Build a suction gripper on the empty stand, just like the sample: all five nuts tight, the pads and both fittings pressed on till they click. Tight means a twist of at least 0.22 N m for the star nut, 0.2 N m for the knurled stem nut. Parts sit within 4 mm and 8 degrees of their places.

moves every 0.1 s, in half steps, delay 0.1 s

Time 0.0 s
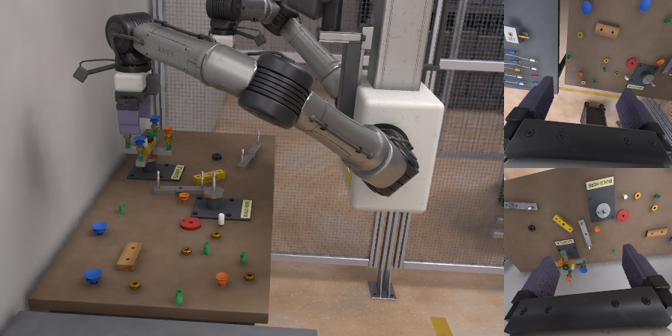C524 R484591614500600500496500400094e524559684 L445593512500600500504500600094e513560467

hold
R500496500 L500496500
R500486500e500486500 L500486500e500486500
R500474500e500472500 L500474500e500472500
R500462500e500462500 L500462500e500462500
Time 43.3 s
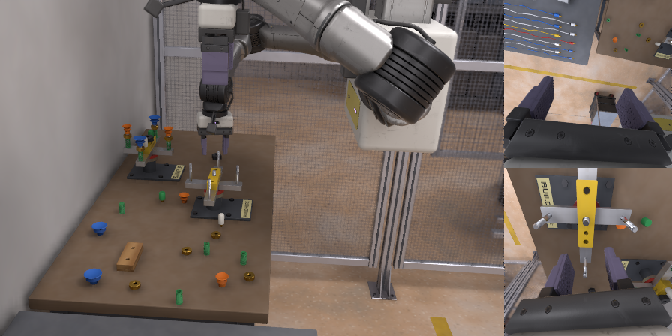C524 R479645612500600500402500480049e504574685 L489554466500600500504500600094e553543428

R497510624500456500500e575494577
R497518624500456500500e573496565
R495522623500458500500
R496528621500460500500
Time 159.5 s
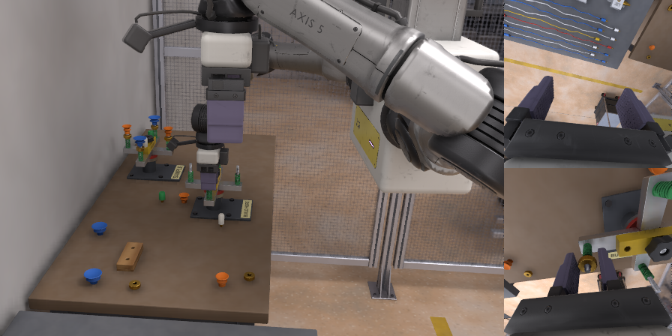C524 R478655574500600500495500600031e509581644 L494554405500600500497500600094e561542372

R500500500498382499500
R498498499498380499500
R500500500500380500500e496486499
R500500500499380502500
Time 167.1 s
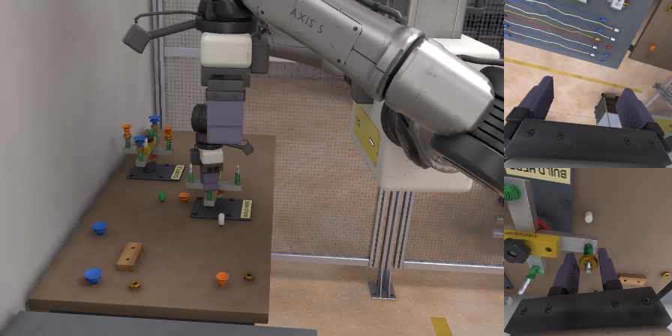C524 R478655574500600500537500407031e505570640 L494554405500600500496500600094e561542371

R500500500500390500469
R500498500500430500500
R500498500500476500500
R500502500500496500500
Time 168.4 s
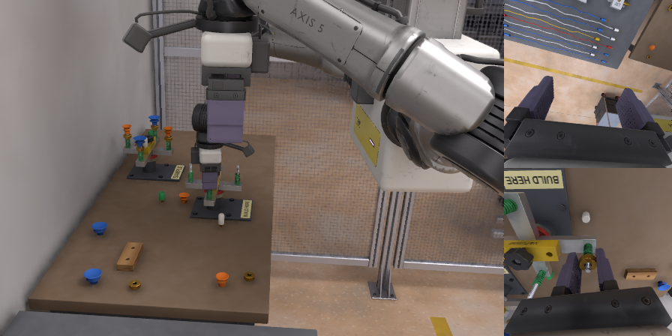C524 R478655573500600500501500400025e505571641 L494554405500600500497500600094e561542372

R499502502500620500500
R499502502500620500500e503510503
R499502502500620500500
R499502502500620500500
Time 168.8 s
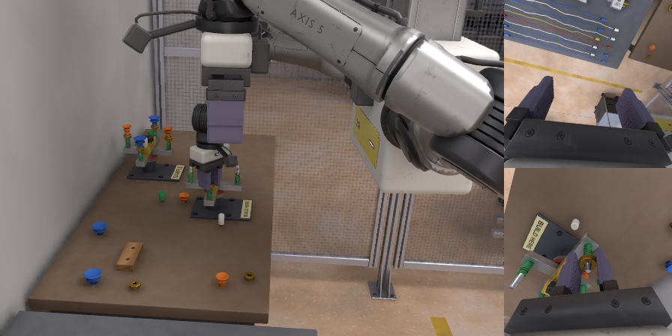C524 R478655573500600500423500436025e506574642 L494554405500600500497500600094e561543372

R499502502500620500500
R499502502500620500500e505514504
R499502502500620500500
R499502502500620500500e503508503
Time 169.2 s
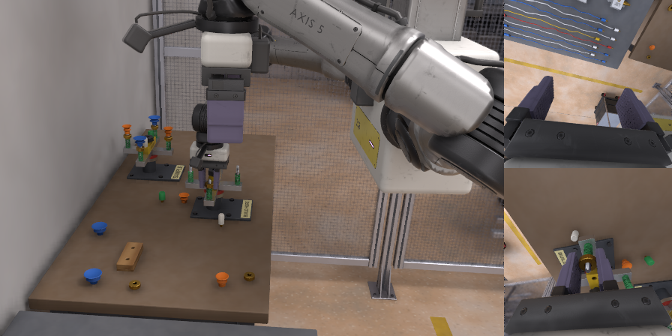C524 R478655573500600500402500519025e508577643 L494554405500600500497500600094e561542372

R499502502500620500500
R499502502500620500500
R499502502500620500500e505512504
R499502502500620500500
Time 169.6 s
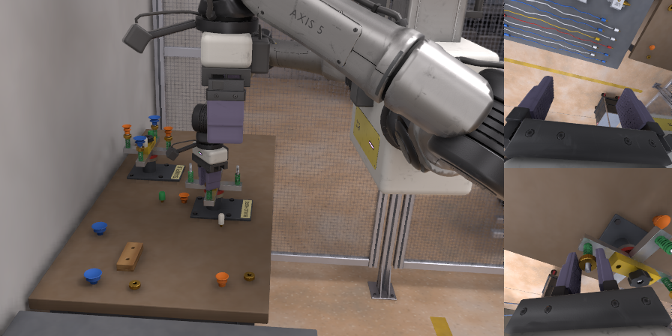C524 R478655573500600500453500588025e508580644 L494554405500600500497500600094e561543372

R499502502500620500500
R499502502500620500500e507516505
R499502502500620500500
R499502502500618500500e504510501
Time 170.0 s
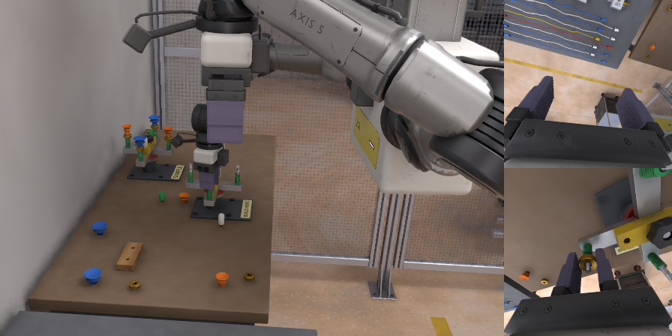C524 R478655573500600500539500592025e510582644 L494554405500600500497500600094e561543372

R499502502500618500500
R499502502500620500500
R499502502500612500510e505510504
R499502502500570500506
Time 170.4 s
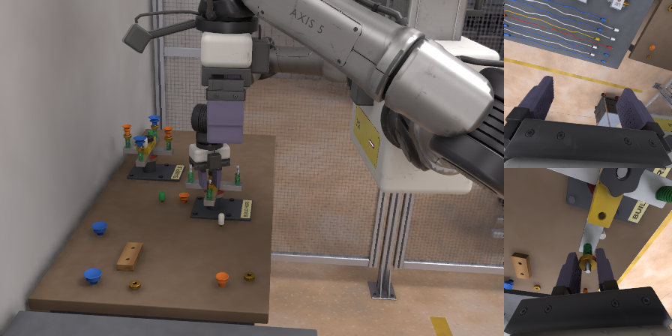C524 R478655573500600500596500528025e511585645 L494554405500600500497500600094e561543372

R499502502500526500500
hold
R501500498500492500500
R501500498500450500500
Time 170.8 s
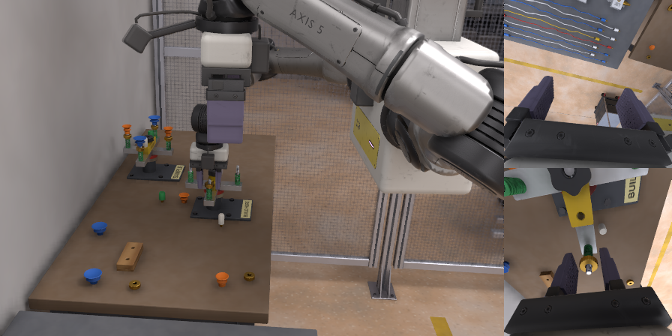C524 R478655574500600500600500497035e511586645 L494554405500600500497500600094e561543372

R501500498500406500500
R500500500500384500500e496488499
R500500500500382500500
R500498500500382500500e494482498
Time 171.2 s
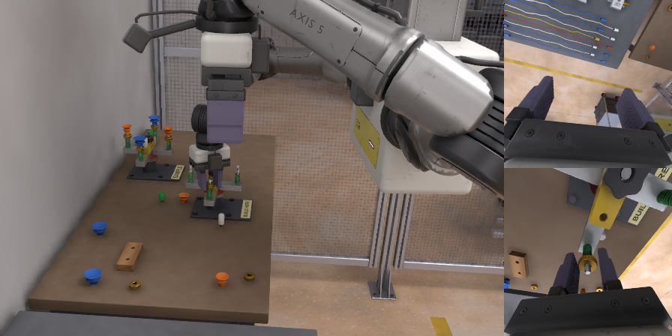C524 R478655574500600500585500552031e510585645 L494554405500600500497500600094e561543372

R500500500500380500500
R500500500500380500500
R500500500498382499500e495486496
R500500500498380499500
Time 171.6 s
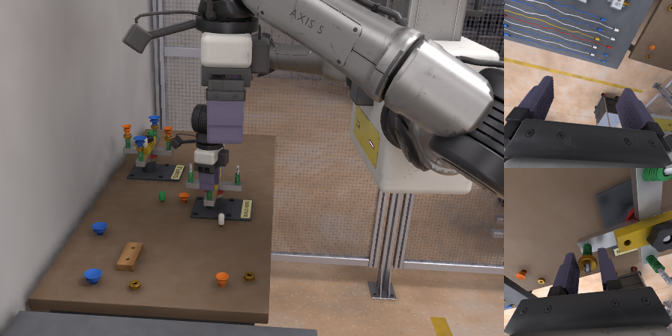C524 R478655574500600500514500599031e509582644 L494554405500600500497500600094e561543372

R497498501499380502500
R500500500499382502500e496484499
R500500500500380500500
R500500500500380500500
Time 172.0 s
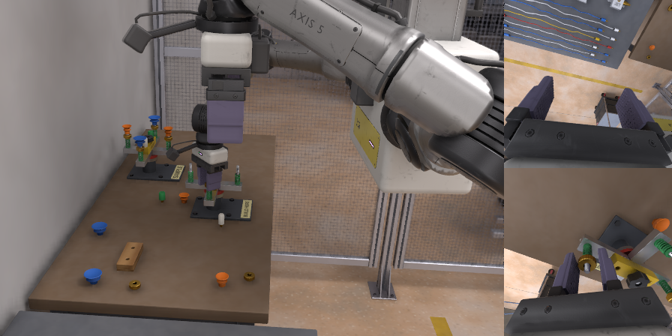C524 R478655574500600500432500574031e508579644 L494554405500600500497500600094e561543372

R500500500500382500500e495486496
R502500501500380500500
R500500500500380500500
R500500500500382500500e495486496
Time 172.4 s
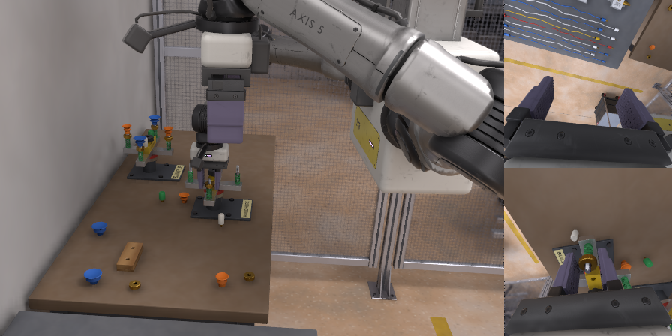C524 R478655574500600500400500494031e507576643 L494554405500600500497500600094e561543372

R500500500500382500500
R498498499500382500500
R500500500500382500500e494484494 Le500500500
R500500500500380500500
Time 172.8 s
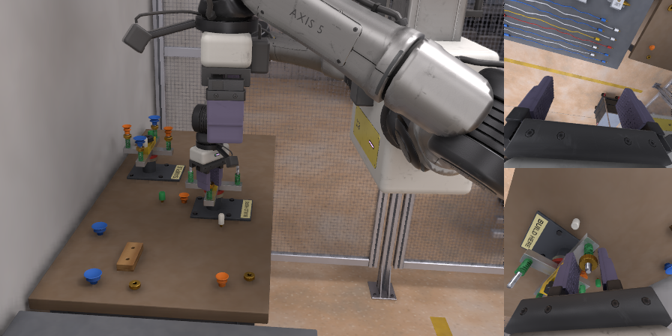C524 R478655574500600500441500419031e506574642 L494554405500600500497500600094e561543372

R500500500500380500500
R500500500500380500500e494484494
R500500500500380500500
R498500499500380500500
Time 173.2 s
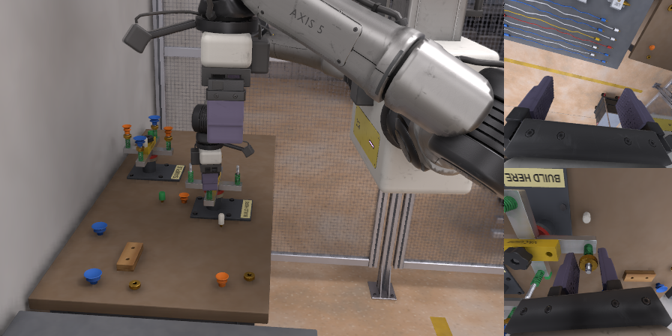C524 R478655574500600500526500403031e505570640 L495554405500600500497500600094e561542372

R500502500500390500469
R502500501500430500500
hold
R500498500500496500500
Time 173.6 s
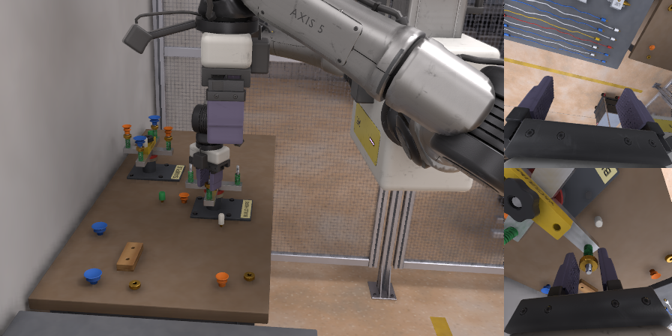C524 R478655574500600500584500446031e504569640 L494554405500600500497500600094e561542371

hold
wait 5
R498498499
hold
hold
